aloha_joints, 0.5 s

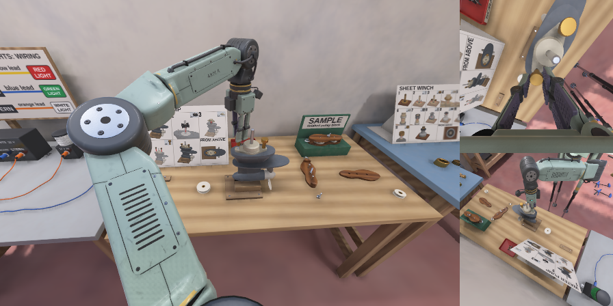R joints -45 119 83 81 -118 -101 -166, 757 -13 1057, 0 0 -100, -82 -58 0, 23. Torso joints 619. Base. Head 2 37. Camera 243 2 1362, 80 2 -60, 3 -100 0
[-0.777, 2.084, 1.442, 1.410, -2.066, -1.762, -2.900, 0.20, 0.619, 0.000, 0.000, 0.000, 0.030, 0.649]

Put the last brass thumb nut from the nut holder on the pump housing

[-0.783, 2.066, 1.448, 1.435, -2.053, -1.742, -2.910, 0.00, 0.619, 0.000, 0.000, 0.000, 0.030, 0.649]
